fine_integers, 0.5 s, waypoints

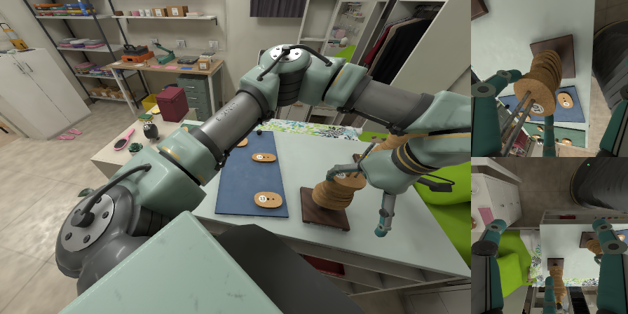R 465 -369 431, 0 0 -100, 0 100 0, 142, tips 0 -82 147, 71 41 147, -71 41 147. L 475 -12 185, 19 21 -96, -64 -71 -28, 136, tips 0 112 126, 50 -28 146, -50 -30 146. Base. Head 43 45. Camera 85 54 541, 51 48 -71, 68 -73 0
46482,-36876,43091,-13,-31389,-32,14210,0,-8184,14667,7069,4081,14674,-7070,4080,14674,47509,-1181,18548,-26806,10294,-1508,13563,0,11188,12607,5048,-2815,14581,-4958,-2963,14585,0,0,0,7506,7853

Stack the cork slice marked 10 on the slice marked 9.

46490,-36920,43073,-14,-31398,-22,14210,0,-8180,14669,7067,4080,14675,-7068,4079,14675,47546,-1200,18479,-26824,10291,-1491,14210,0,11182,12612,6517,-3652,14393,-6458,-3809,14394,-1,0,-1,7503,7853
